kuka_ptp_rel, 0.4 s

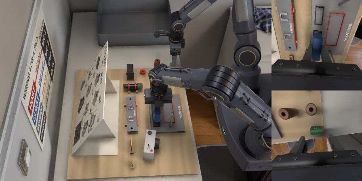R joints 19 14 -1 119 -28 43 4, 353 -341 111, 0 0 -100, -6 -100 0, 70. L joints -25 52 10 88 -31 56 -38, 460 -36 101, 0 1 -100, -100 1 0, 23. Torso joints 513. Base. Camera 597 826 1263, -3 -64 -77, -100 5 0

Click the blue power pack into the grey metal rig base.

L: PTP_REL {A1 0.11, A2 1.06, A3 -0.38, A4 0.22, A5 -0.44, A6 -1.31, A7 0.32}
L: GRIP(0.0)
